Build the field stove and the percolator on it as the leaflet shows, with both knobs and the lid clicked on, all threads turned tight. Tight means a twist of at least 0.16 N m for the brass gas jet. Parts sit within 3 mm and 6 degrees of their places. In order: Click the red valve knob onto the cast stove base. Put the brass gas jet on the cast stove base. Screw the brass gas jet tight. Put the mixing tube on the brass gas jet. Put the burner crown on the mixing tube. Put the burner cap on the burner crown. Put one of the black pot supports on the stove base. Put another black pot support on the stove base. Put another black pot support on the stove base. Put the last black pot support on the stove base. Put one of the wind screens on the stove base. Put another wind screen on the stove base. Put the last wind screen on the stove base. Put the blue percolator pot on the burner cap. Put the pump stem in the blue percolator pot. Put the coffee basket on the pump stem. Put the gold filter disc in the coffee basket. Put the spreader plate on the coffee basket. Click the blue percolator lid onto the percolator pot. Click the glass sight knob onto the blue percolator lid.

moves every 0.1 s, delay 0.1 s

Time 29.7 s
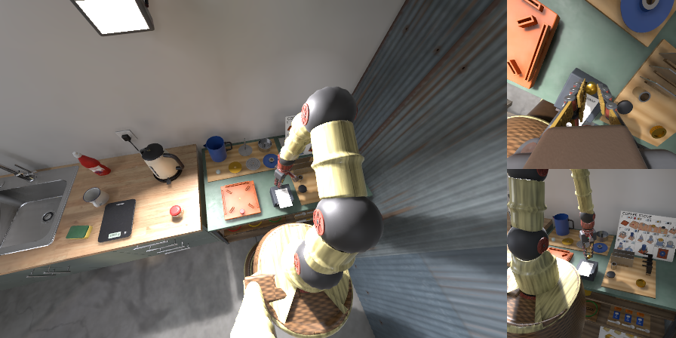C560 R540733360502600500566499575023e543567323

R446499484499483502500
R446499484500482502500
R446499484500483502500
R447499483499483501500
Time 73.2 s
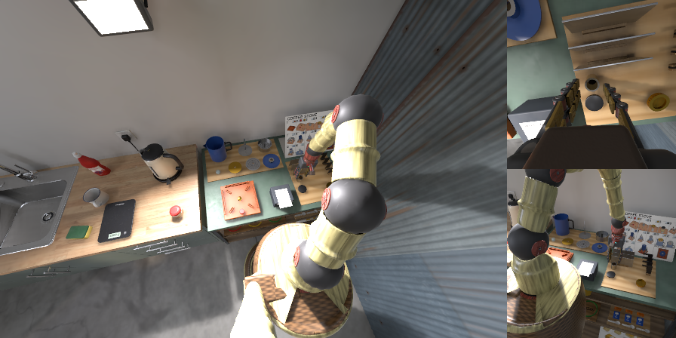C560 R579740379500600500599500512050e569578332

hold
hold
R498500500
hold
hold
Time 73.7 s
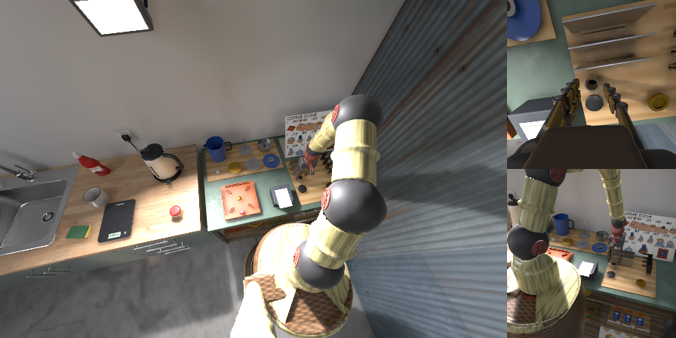C560 R579741379500600500599500511050e568579333

hold
R501506498
R502514498
R501519498
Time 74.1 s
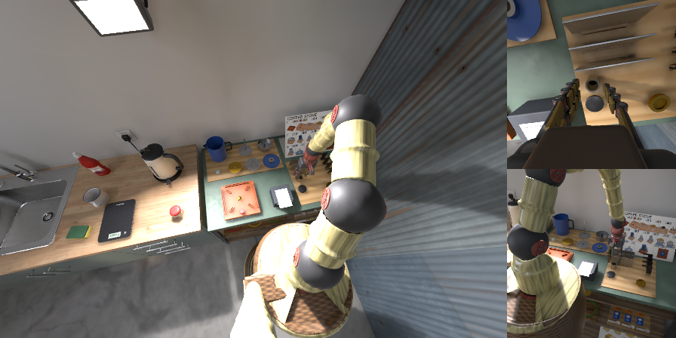C560 R579742379500600500599500511050e569580333

R500518499
R500515498
R500510498
hold
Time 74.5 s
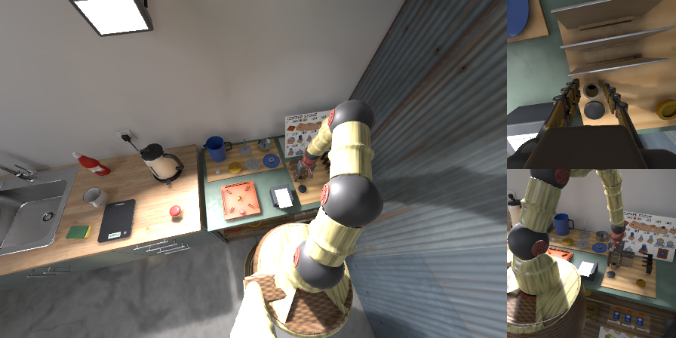C560 R579750379500600499599500511050e570586337

R499499499
R499498499500500500460
R499499499500500500460
R500499500500500500460
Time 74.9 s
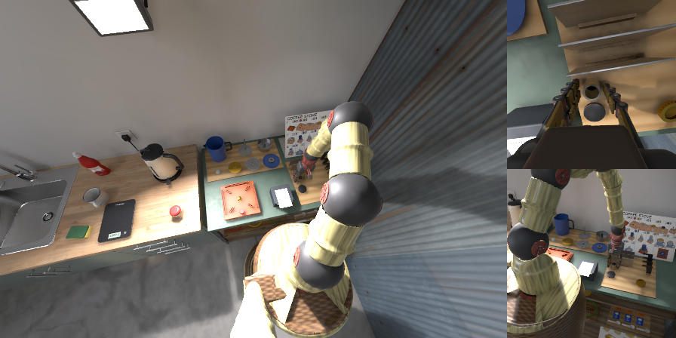C560 R579751379500600500599500511050e570587337

hold
R500498499500500500460
R499498498500500500460
R499498498500500500465
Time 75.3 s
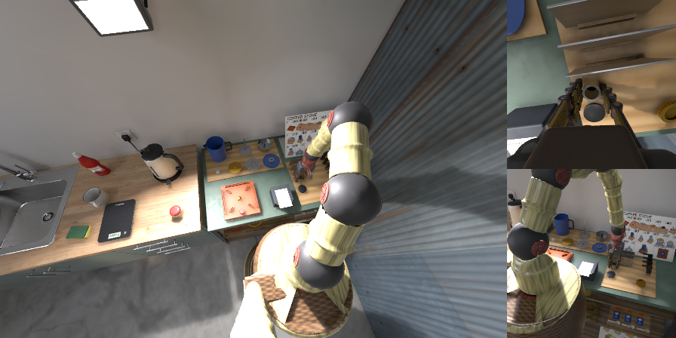C560 R580752379500600500599500511035e570587337

hold
hold
hold
hold
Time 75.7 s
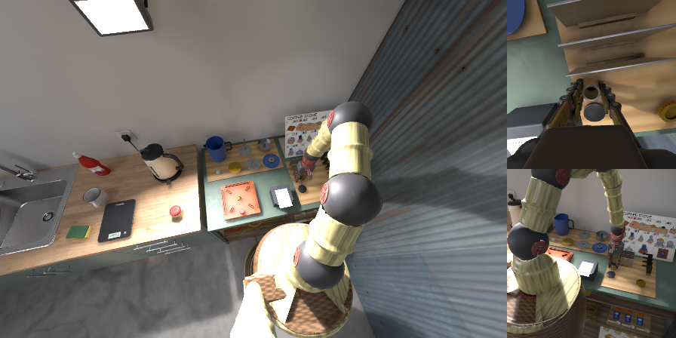C560 R579752379500600499599500511034e570587337

hold
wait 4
R500489499
R500478499
R499466499
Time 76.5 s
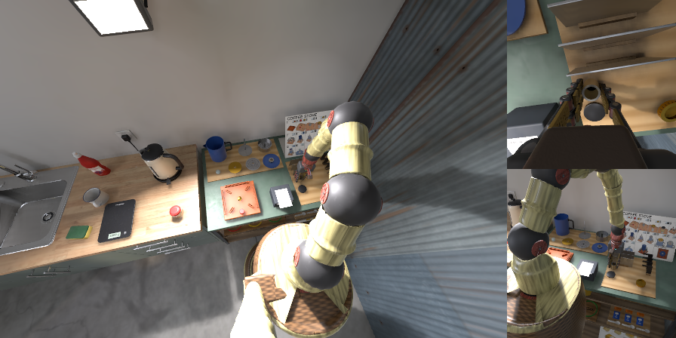C560 R579751378500600499599500511034e570586337

R498459498
R493459497
R486465495
R474472490
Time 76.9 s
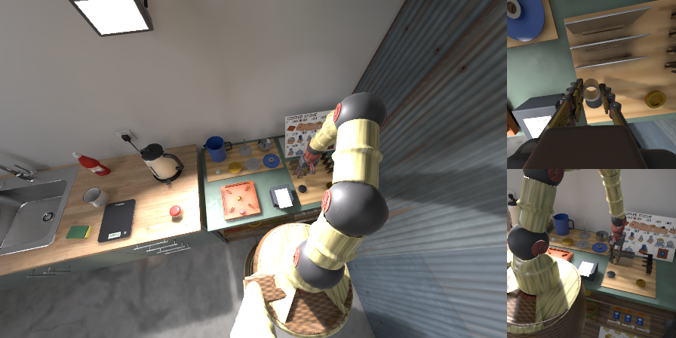C560 R578735378500600500599500511034e567574330

R462478487500500500500
R453486483
R450492481
R449497480
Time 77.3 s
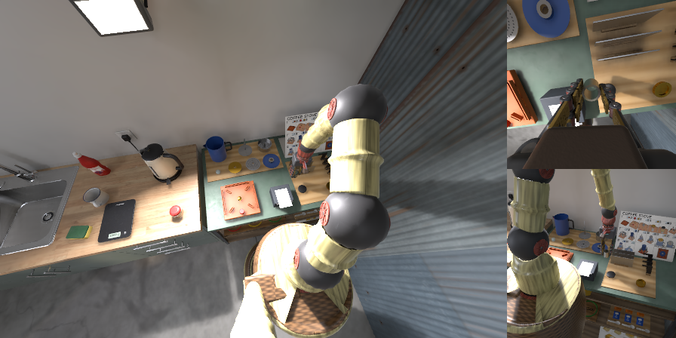C560 R564726373501600500599499511034e558565323

R449499481
R449500481
R449500481
R449500480
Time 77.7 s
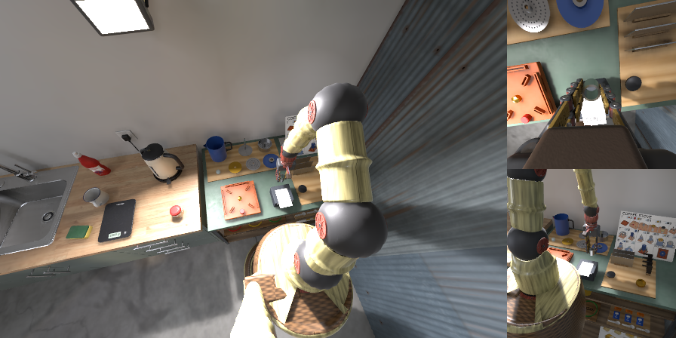C560 R543726365501600500599499511034e545563320

R449499480
R450500480
R450500481
R450500481
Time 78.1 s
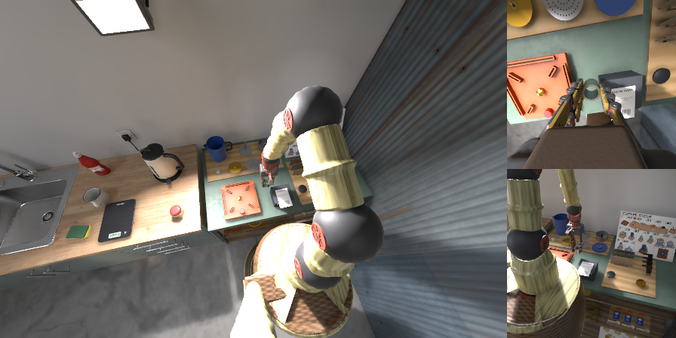C560 R521726357501600500599499511034e532562316

R450499481
R450500481
R452502481
R458506483
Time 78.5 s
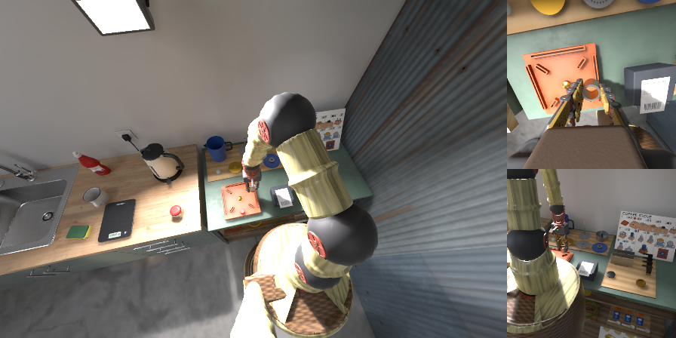C560 R500727349501600500599499511034e519562311

R466511487
R477517491
R487522494
R495522497
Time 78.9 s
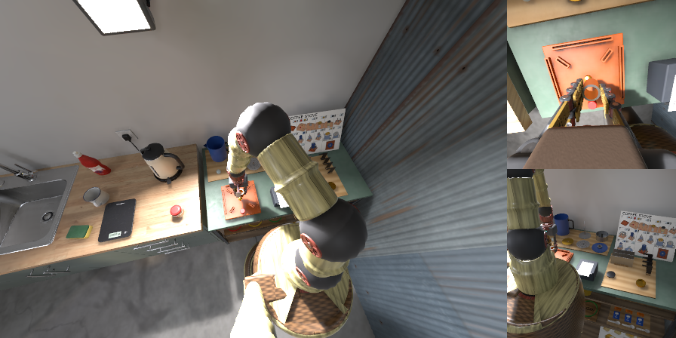C560 R485732343501600500599499511034e509567310

R499518499
R501510499
hold
hold
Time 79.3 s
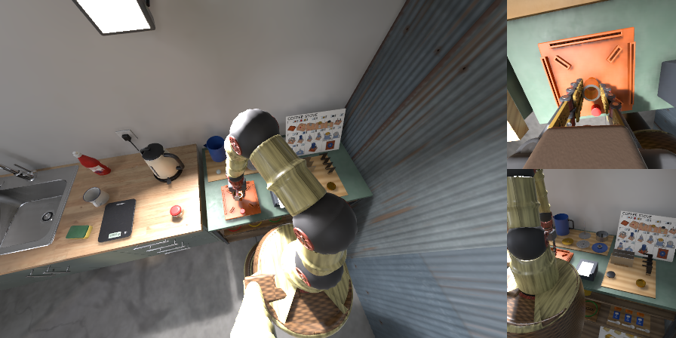C560 R483740342500600500599500511034e506573313

hold
hold
hold
R502499499
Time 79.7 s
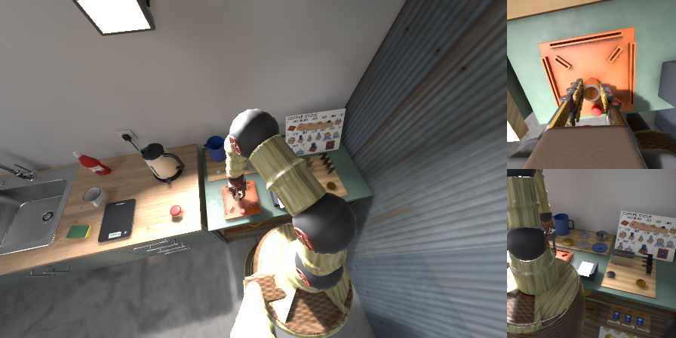C560 R483740343500600500599500511034e505573313

R503499500
hold
hold
hold
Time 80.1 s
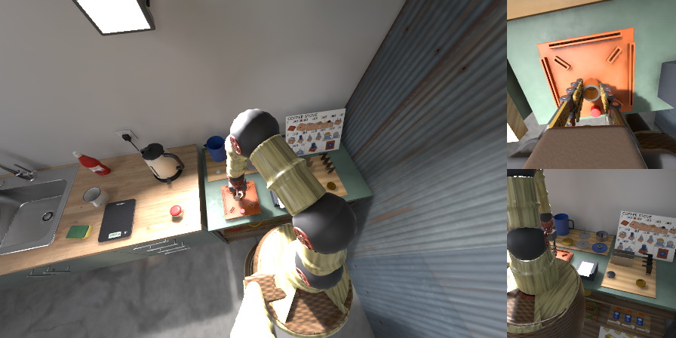C560 R484740343500600500599500511034e506573314

R500502498
R500506498
R501508498
R501506499
hold
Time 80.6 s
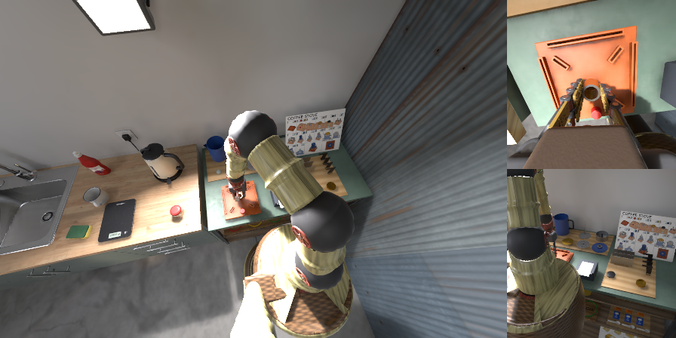C560 R483743342500600500599500511034e505576315

hold
hold
R501500500
hold
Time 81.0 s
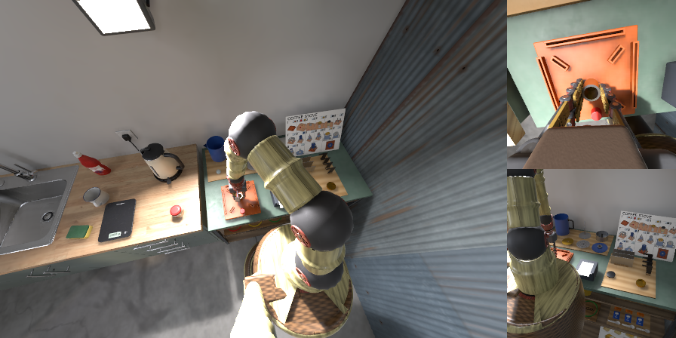C560 R483744343500600500599500511034e504576315

R500500499
hold
R501500498
hold
